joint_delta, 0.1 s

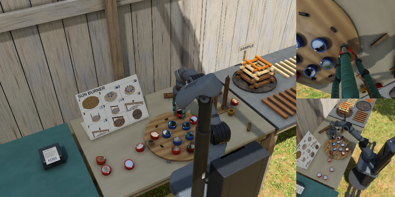R joints 45 -35 54 67 -19 69 -117, 634 -198 59, 0 0 -100, 100 -6 0, 52. Torso joints 748. Base. Camera -670 672 1409, 71 -35 -62, -47 -88 -4

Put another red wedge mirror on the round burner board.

R502498506503504489503494 B500500500
